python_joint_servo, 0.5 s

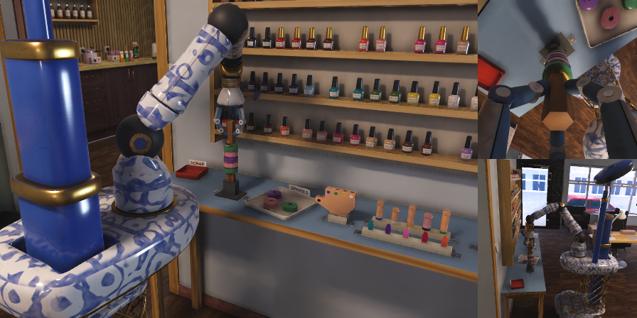R joints 43 39 69 100 -39 70 -167, 506 44 228, -1 0 -100, -91 -41 1, 21, tips 0 -17 145, 15 9 145, -17 10 145. Torso joints 448. Base. Camera -602 -709 563, 80 52 -31, 55 -84 0
arm.servo_j([0.750, 0.674, 1.210, 1.747, -0.674, 1.218, -2.914])
arm.gripper.move(0.021)
arm.move_thumb(0.000, -0.017, 0.145)
arm.move_index(0.015, 0.009, 0.145)
arm.move_middle(-0.017, 0.010, 0.145)
torso.move(0.448)
base.move(0.000, 0.000, 0.000)

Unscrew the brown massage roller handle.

arm.servo_j([0.749, 0.675, 1.206, 1.746, -0.671, 1.214, -2.903])
arm.gripper.move(0.009)
arm.move_thumb(0.000, -0.019, 0.145)
arm.move_index(0.016, 0.010, 0.146)
arm.move_middle(-0.018, 0.010, 0.146)
